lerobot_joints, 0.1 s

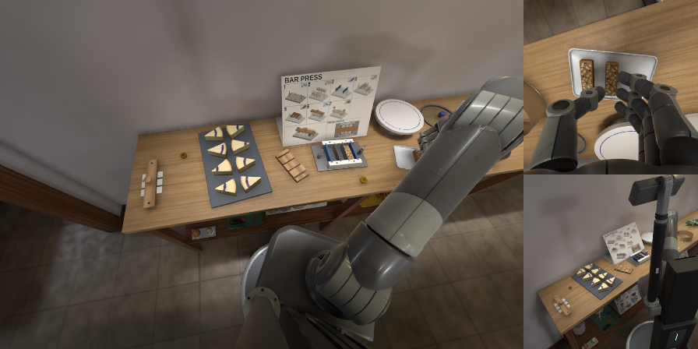R joints 20 55 -14 59 -10 78 -157, 696 -332 88, 0 -2 -100, -21 98 -2, 18, tips 0 -22 176, 30 19 179, 0 19 178, -30 19 178. Torso joints 785. Base. Camera 1 178 755, 44 16 -88, 34 -94 0
{"j1.pos": 20.1, "j2.pos": 54.9, "j3.pos": -14.3, "j4.pos": 59.3, "j5.pos": -10.4, "j6.pos": 78.4, "j7.pos": -157.3, "grip.pos": 12, "thumb_x.pos": 0.0, "thumb_y.pos": -21.6, "thumb_z.pos": 176.0, "index_x.pos": 30.3, "index_y.pos": 19.1, "index_z.pos": 178.5, "middle_x.pos": 0.0, "middle_y.pos": 19.3, "middle_z.pos": 178.5, "ring_x.pos": -30.3, "ring_y.pos": 19.3, "ring_z.pos": 177.9, "t1.pos": 784.7, "forward.pos": 0.0, "left.pos": 0.0, "turn_left.pos": 0.0}

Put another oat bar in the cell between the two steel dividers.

{"j1.pos": 20.2, "j2.pos": 55.5, "j3.pos": -14.1, "j4.pos": 59.5, "j5.pos": -10.1, "j6.pos": 77.4, "j7.pos": -156.9, "grip.pos": 11, "thumb_x.pos": 0.0, "thumb_y.pos": -22.3, "thumb_z.pos": 176.0, "index_x.pos": 30.3, "index_y.pos": 19.0, "index_z.pos": 178.5, "middle_x.pos": 0.0, "middle_y.pos": 19.0, "middle_z.pos": 178.4, "ring_x.pos": -30.3, "ring_y.pos": 18.8, "ring_z.pos": 178.5, "t1.pos": 784.6, "forward.pos": 0.1, "left.pos": 0.0, "turn_left.pos": 0.0}
